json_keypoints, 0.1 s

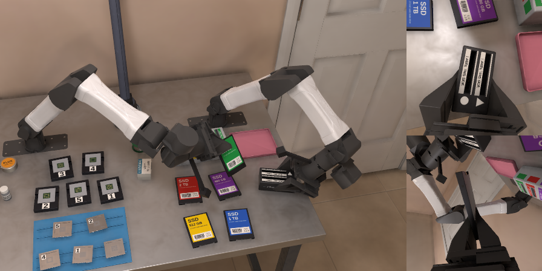R 335 249 166, -47 87 -16, -55 -43 -71, 6. L 364 406 23, -17 -51 -84, -95 32 0, 60. Camera 1187 -56 1109, -68 19 -71, 22 97 4
{"right": {"points": [391.1, 145.1, 184.9, 341.9, 254.9, 175.0, 327.4, 243.6, 156.3]}, "left": {"points": [384.6, 468.1, 123.7, 326.1, 418.9, 23.0, 401.6, 393.8, 22.8]}}

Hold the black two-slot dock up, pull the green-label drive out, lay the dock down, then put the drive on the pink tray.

{"right": {"points": [375.7, 155.2, 176.3, 319.8, 260.7, 161.0, 311.0, 252.0, 145.3]}, "left": {"points": [384.7, 468.7, 123.3, 330.8, 417.2, 23.0, 396.9, 395.6, 22.7]}}
